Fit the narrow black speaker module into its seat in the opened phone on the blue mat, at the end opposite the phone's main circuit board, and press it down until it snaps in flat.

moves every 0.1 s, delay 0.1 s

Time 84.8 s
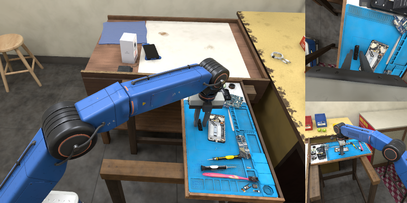C546 R550688399500600500600500500027

R500500499500500500497
R500499499
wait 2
R500499499500500500497
hold
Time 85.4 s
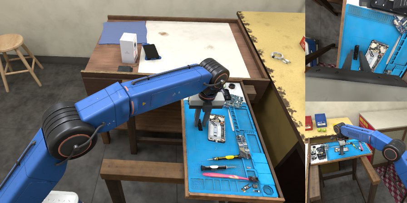C546 R550688399500600500600500500021

R500499499500500500497
hold
R500499499501500500497
hold
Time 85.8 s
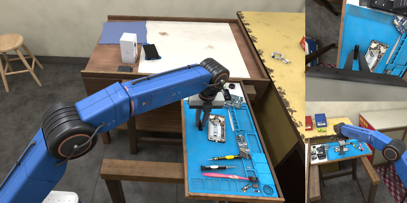C546 R550688399500600500600500500017

R500499499500500500500
hold
R500495500
R500490499500499500500
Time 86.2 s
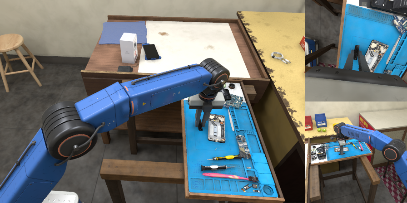C546 R550688399500600500600500500017

R501485497500495500500
R504483493500489500500
R507485489500481500500
R510489486500474500500
